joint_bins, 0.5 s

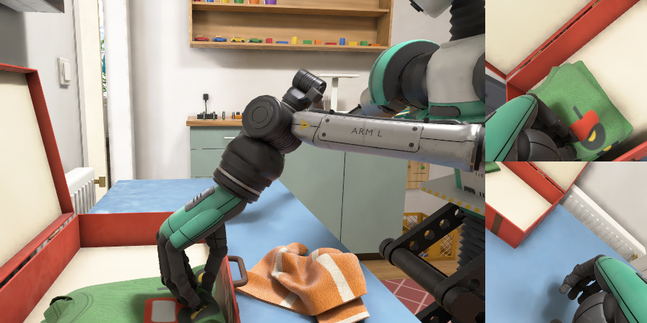R joints 36 58 -22 144 43 -95 54, 432 -194 142, -1 0 -100, 100 1 -1, 34, tips 15 22 124, 21 71 125, 4 71 125, -13 71 122, -28 74 109. L joints 74 56 -65 101 52 -69 45, 599 237 71, -8 0 -100, -100 0 8, 0, tips 13 -38 124, 22 -51 126, 3 -51 127, -13 -47 122, -27 -49 109. Torso joints 158. Base. Camera 601 670 304, -13 -98 -17, -99 13 1

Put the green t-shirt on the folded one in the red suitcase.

128 128 128 128 128 128 128 92 128 128 128 128 128 128 128 128 128 128 128 128 128 128 128 129 125 128 125 131 124 126 0 128 128 128 128 128 128 128 128 128 128 128 128 128 128 128 128 128 128 128
